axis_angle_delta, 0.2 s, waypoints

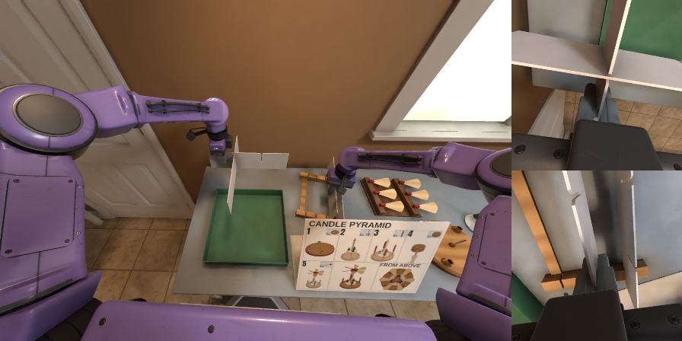R 544 -307 116, 0 0 -100, -19 -98 0, 6. L 579 155 253, 0 0 -100, -100 -2 0, 6. Base. Camera 127 4 743, 64 3 -77, 5 -100 0

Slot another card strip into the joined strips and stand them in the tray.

right position: -0.1 0.3 0.5; rotation: 0.00 -0.01 1.00 1.2; gripper: 0.0
left position: 0.0 0.0 0.0; rotation: -0.72 -0.59 0.37 0.1; gripper: 0.0
